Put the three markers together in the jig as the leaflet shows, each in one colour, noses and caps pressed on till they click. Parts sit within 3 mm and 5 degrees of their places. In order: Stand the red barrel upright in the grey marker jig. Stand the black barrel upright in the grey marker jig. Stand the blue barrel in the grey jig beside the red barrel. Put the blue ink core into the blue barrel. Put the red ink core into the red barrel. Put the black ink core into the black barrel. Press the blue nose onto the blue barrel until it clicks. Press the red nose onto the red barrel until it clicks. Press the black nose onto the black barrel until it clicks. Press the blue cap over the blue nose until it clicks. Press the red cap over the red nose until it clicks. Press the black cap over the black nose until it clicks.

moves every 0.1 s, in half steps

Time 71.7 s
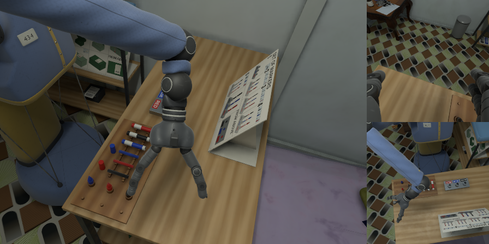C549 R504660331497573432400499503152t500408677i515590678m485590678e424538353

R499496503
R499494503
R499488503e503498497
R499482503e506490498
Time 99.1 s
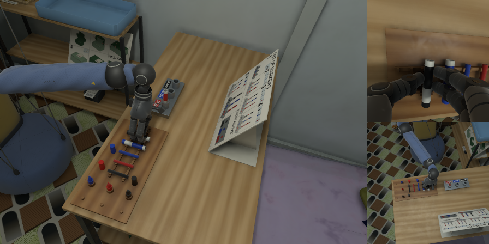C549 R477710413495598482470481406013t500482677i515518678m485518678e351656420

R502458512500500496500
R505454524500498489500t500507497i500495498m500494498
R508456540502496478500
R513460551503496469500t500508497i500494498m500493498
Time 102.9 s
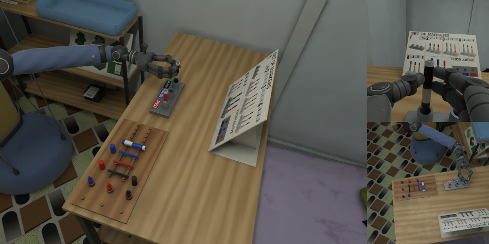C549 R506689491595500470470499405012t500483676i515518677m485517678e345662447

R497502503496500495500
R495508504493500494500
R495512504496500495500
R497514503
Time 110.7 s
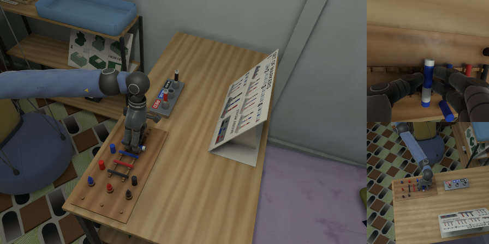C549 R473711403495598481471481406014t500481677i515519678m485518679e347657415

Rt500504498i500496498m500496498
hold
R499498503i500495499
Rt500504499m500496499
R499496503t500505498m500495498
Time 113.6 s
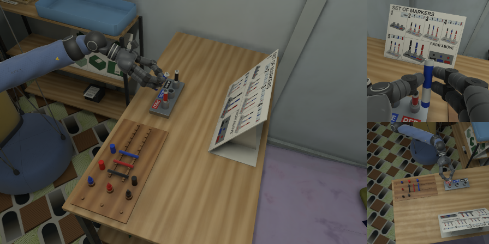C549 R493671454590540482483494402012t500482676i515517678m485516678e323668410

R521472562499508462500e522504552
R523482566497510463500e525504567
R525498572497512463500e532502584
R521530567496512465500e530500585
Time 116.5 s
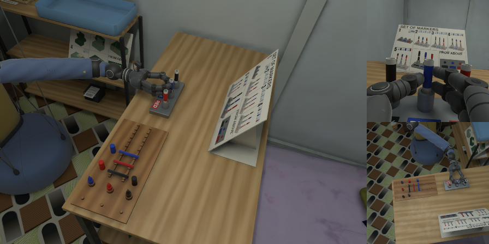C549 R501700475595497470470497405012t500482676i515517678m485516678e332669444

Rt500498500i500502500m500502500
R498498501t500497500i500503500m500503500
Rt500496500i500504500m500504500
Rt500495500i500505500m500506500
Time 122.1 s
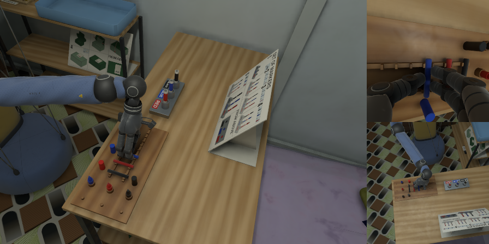C549 R468712393490594468472467410007t500484675i515514678m485514678e344657405

hold
hold
R499500503t500505498i500494498
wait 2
R499496503
R499490503
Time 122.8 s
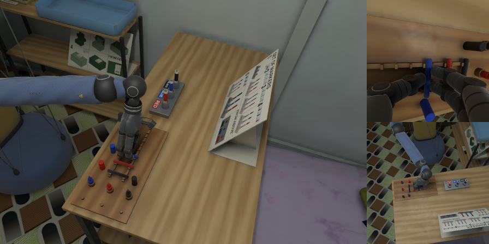C549 R468712393490594468472467410006t500485675i515514677m485514678e344657405

R499478503
R500468504
R503460514500498496500t500503499i500497499m500497499
R507456525499494492500
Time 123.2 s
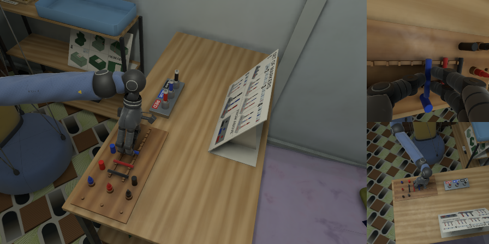C549 R468706395493595468472468410007t500485675i515514677m485514678e344656404

R511456541496486484500
R515460552496478478500
R517466556496476474500
R517470556496474474500t500505499i500496499m500496499
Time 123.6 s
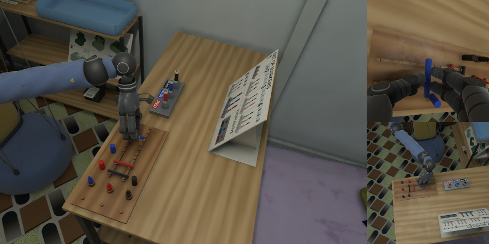C549 R472698406513593466481469407007t500485676i515514677m485514678e339659403

R518474553498474471500t500505498m500495498
R516476554501476470500t500506498i500495499
R515476550501478470500
R515478550503478469500i500494498
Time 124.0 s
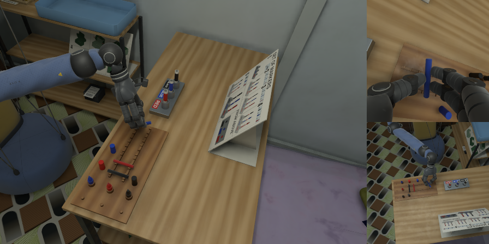C549 R477693416538587470491471405006t500485676i515514678m485514677e330662401

R516478549505478468500
R515478552505478468500e454520502
R517476551506482466500
R516478549508484465500
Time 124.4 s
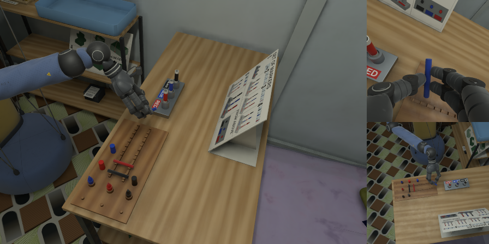C549 R481689427561577481499477403006t500485676i515513678m485514677e321666400

R517478551510486464500
R519478555509490462500
R520476559509494462500e478502487
R519478557509496462500
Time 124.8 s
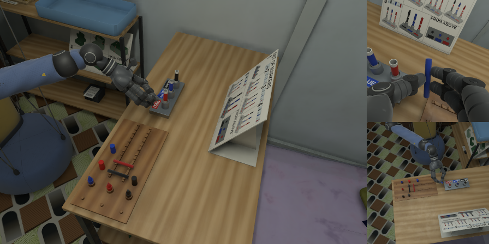C549 R486683439580559490500484401006t500485676i515514678m485514677e315667398

R521478556509500462500
R521478561509504462500
R521476562509508460500e505512541
R524478564507510461500e512512553
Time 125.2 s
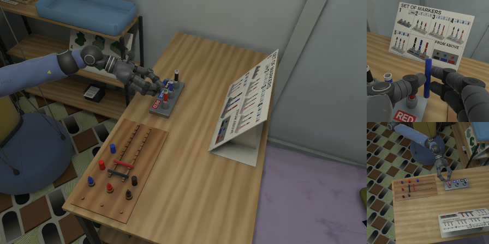C549 R491679452593536491494491401006t500485676i515513678m485514677e314669404

R524476564505512462500e520512569
R526478569504514464500e526512586
R528482575502516465500e536508602
R530486579500516466500e543502610
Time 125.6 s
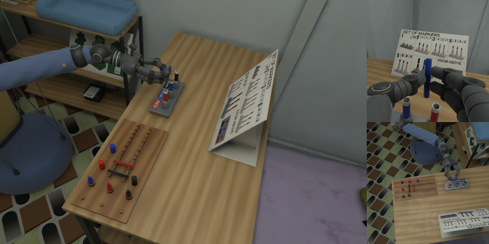C549 R498674466598512482483497402006t500485676i515513678m485514677e319672421

R526504569500514472500e540498596
R520524552499510481500
R510530526t500505498i500496499m500496499
R501522508t500504498i500497499m500497499
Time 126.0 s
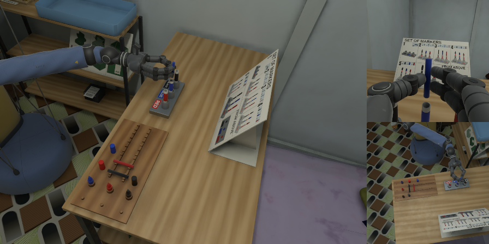C549 R501678474597500477477499403006t500485676i515514678m485514678e325671437

R498510501500500500500
hold
R499498503t500504499
hold
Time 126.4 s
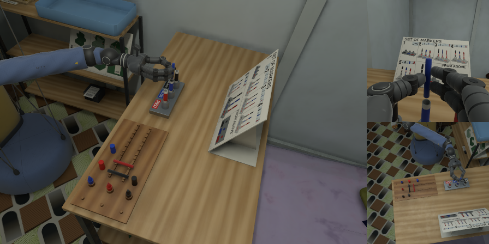C549 R501679475597500477477499403007t500485676i515514678m485514678e325671437

hold
hold
R494502502500500496500
R490508502501500491500
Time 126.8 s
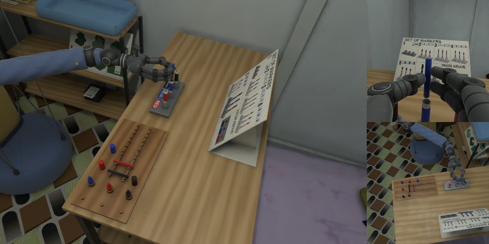C549 R501680475597499477477500403007t500485676i515514678m485514678e325672437

R492512501
R498510501
R501510502
R499510503
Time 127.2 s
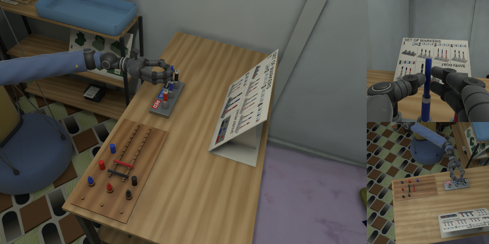C549 R500682474597497477477500403007t500485676i515514678m485514678e324672438

R498512501
R498514501
hold
R499502503
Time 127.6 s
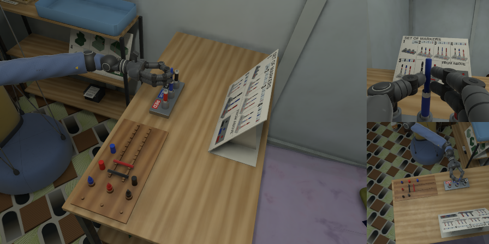C549 R500685474597497477477500403007t500485676i515514678m485514678e324672439

hold
hold
R499496503i500497499m500498500
Rt500501500i500499500m500499500
Rt500499500i500501500m500501500
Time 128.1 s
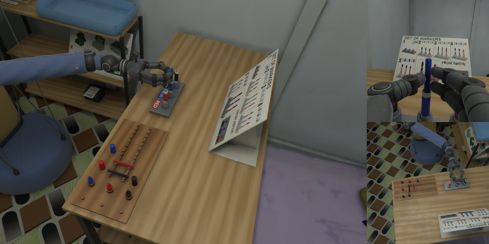C549 R500685474597497477477500403007t500485676i515514678m485515678e324672439

Rt500498500i500502500m500502500
Rt500496500i500504500m500503500
Rt500496500i500505500m500505500
Ri500505500
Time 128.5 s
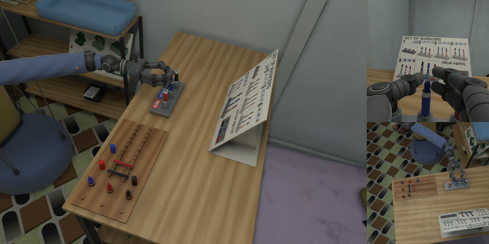C549 R500685474597497477477500403014t500481676i515517678m485517678e324672439

Rt500498500
Rt500498500
hold
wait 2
R497484499e505496492
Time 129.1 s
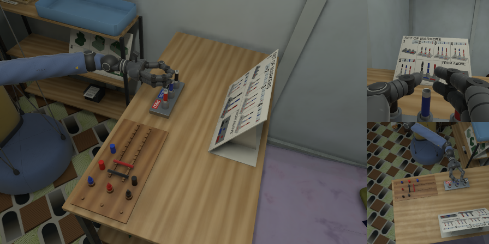C549 R500685474597497477477500403020t500478676i515521678m485520678e324672439

R495474491e501498480
R486474469503498507500e484504457
R475482445506494517500e466508432
R467490425509492524500e455506410
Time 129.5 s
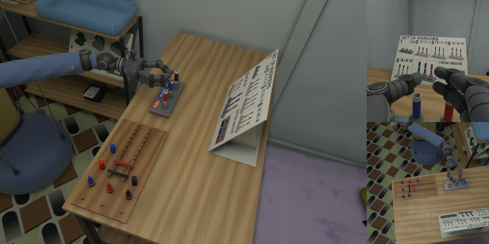C549 R498681468598503478478501402020t500478676i515521678m485520678e320673430

R465502417509490531500e453500402
R465510419509490535500e460496406
R470508426507492536500e471490417
R473508433503494537500e483488432
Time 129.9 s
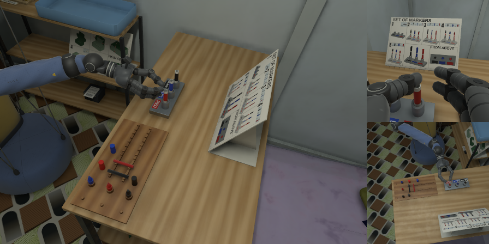C549 R490683450595528485484503401020t500478676i515521678m485520678e311672411

R474508437501496538500e490488446
R475508439499500537500e499488458
R476506443499502537500e508490471
R480506446497506537500e518490487
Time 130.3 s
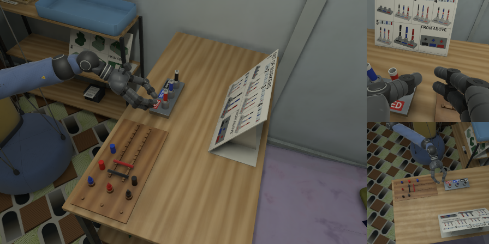C549 R485686437584552486484499401020t500478676i515521678m485520678e310670401

R480506448497508537500e527492498
R482506451497508537500e532492505
R482508451495510538500
R484506451495512538500
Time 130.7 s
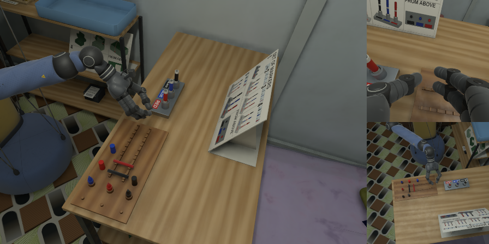C549 R480689425566572479479491403020t500478676i515521678m485520678e316668400

R482506453497512537500
R483508455497512537500
R482508453496512536500
R484508451496512536500
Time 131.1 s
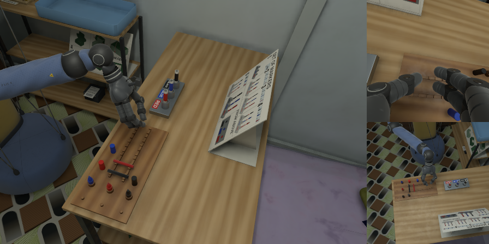C549 R476691414543586473475483405020t500478676i515521678m485520678e325665402

R483508449497512537500
R480512448497514537500
R479514444499514537500
R479516438499512537500
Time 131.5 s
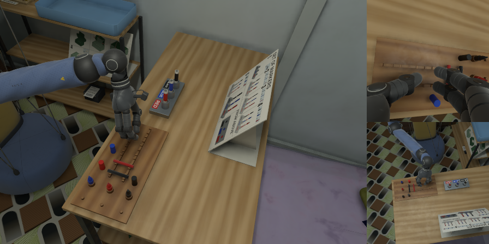C549 R471694401516594469472474408020t500478676i515521678m485520678e335660401

R478518436501512536500
R480520441501512530500
R482524453500508523500
R487522471499504513500
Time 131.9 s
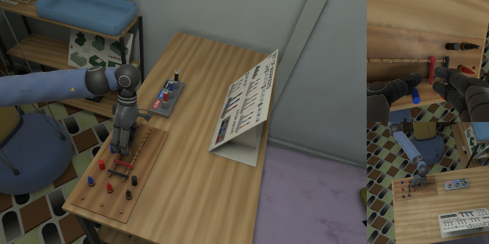C549 R466700389493595469471469410020t500478676i515521678m485520678e342656400

R492516486
R497506497500500500500
hold
hold
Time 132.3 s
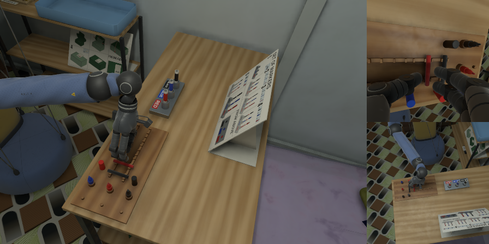C549 R465702387491595469471468410020t500478676i515521678m485520678e342656400

hold
hold
R498520494498500501500
R495542487
R493542488
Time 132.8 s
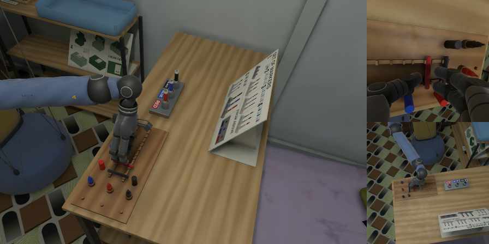C549 R465707385490594469471467410020t500478676i515521678m485520678e342656400

R495530491t500504500i500495500m500496500
R497518497i500494500m500495500
R497512499t500504500m500495500
R497504499t500504500i500494500m500495500
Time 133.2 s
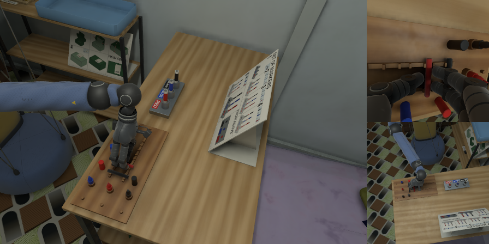C549 R464712383490594469471467410011t500482676i515516679m485516678e341657400

R496504500t500504501i500494500m500495500
Ri500494500m500500499
Rt500500499i500497499m500498499
R498504501t500503498i500495497m500496498
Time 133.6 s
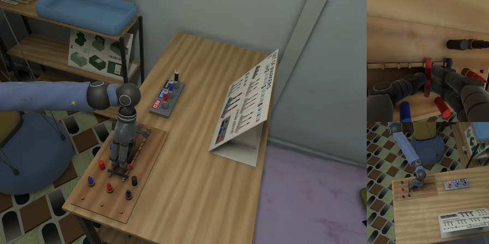C549 R464712383491594469471467410007t500485677i515514679m485515678e340657400

Rt500505497i500493496m500493498
Rt500506498
hold
hold
R499496503
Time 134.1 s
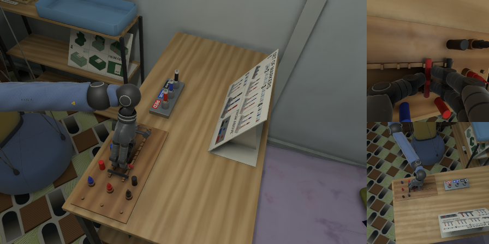C549 R464712383490594469471467410006t500485676i515514678m485514678e341657400

R499490503
R499480503
R500468504500498500500t500504499i500496499m500497499
R500460513499496496500t500504498
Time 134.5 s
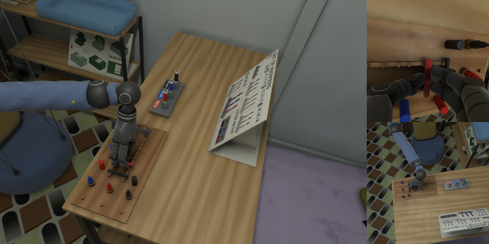C549 R464709383491594469472467410006t500484676i515513678m485513678e341657400

R505456526498494490500
R511458541496488482500
R518460553495482476500
R519466557496480472500
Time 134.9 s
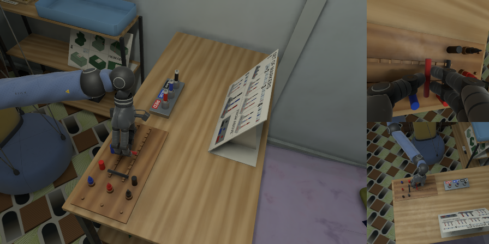C549 R467701391505594466476468408007t500484676i515513678m485513678e336659398

R519470557496480467500t500506498i500495498m500496498
R517476556498480467500m500495498
R516476554500480466500t500507497i500494498
R515478552500482466500
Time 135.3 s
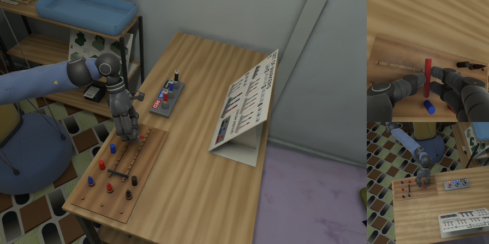C549 R472695403532589467482472406006t500484676i515513678m485513678e327663397

R516478549500482466500e450516493
R516480549501484463500
R515482550503484463500
R516480549505486462500
